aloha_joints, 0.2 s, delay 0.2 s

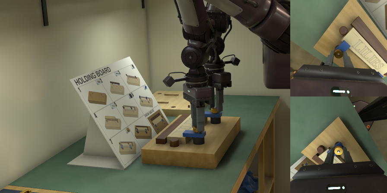R joints 111 32 -111 136 -71 5 140, 304 -99 102, 1 0 -100, -78 62 -1, 28. L joints 128 28 -129 136 -54 10 -137, 320 117 102, 0 0 -100, 54 -84 0, 29. Torso joints 749. Base. Camera 31 1461 514, 31 -92 -22, -95 -30 -6
[2.240, 0.490, -2.260, 2.377, -0.940, 0.178, -2.398, 0.26, 1.931, 0.565, -1.929, 2.377, -1.248, 0.090, 2.446, 0.26, 0.749, 0.000, 0.000, 0.000]

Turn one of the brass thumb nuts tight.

[2.261, 0.470, -2.283, 2.376, -0.908, 0.183, -2.794, 0.40, 1.906, 0.574, -1.913, 2.369, -1.263, 0.082, 2.846, 0.40, 0.749, 0.000, 0.000, 0.000]
